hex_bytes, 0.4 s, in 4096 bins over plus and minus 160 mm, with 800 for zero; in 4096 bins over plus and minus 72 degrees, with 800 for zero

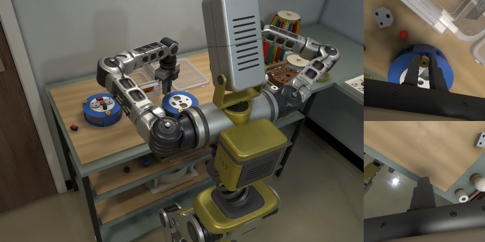R 330 721 1150, 0 100 0, 21 0 98, 0. L -9 785 1074, 0 100 0, 58 0 82, 17. Base. Camera 1705, 5 66 75, 100 -7 0

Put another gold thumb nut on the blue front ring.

800800800800800800FFF7FF80185F800800800FFF800800800
